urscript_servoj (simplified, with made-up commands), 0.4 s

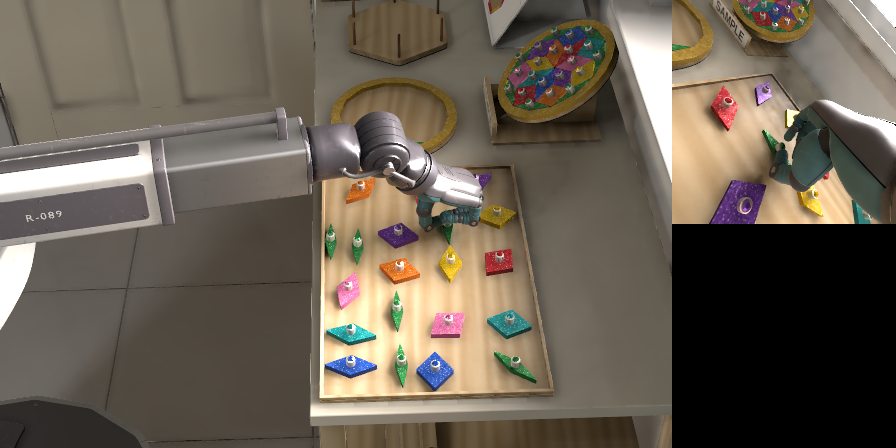R joints -23 89 161 8 -52 -14, 722 331 18, 0 0 -100, 83 56 0, 2, tips 17 33 104, 18 63 105, 6 36 87, -9 32 78, -18 32 70. Torso joints 511. Camera 874 -870 1154, -19 70 -68, 97 22 -4
servoj([-0.4089, 1.5508, 0.161, 0.1406, -0.9160, -0.2389])
rq_move(250)
set_thumb([0.017, 0.033, 0.104])
set_index([0.018, 0.063, 0.105])
set_middle([0.006, 0.036, 0.087])
set_ring([-0.009, 0.032, 0.078])
set_little([-0.018, 0.032, 0.070])
set_torso([0.511])

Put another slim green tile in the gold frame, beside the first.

servoj([-0.4104, 1.5393, 0.161, 0.1407, -0.9030, -0.2389])
rq_move(255)
set_thumb([0.017, 0.036, 0.104])
set_index([0.019, 0.057, 0.103])
